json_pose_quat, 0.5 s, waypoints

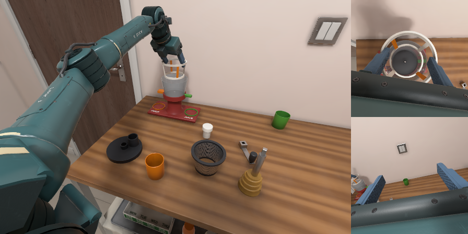R 368 -262 478, 97 24 -7, 24 -97 1, 110. L 690 460 256, 57 1 -82, 2 -100 1, 80. Base. Head 34 34. Camera 102 50 460, 68 47 -56, 57 -82 0
{"right": {"position": [0.368, -0.262, 0.478], "rotation": [0.081, -0.725, -0.092, -0.677], "gripper": 0.110}, "left": {"position": [0.690, 0.460, 0.256], "rotation": [0.001, -0.954, -0.010, -0.300], "gripper": 0.080}, "base": [0.000, 0.000, 0.000], "head": [0.601, 0.600]}

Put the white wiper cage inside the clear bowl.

{"left": {"position": [0.688, 0.457, 0.207], "rotation": [0.006, -0.951, -0.008, -0.310], "gripper": 0.085}}
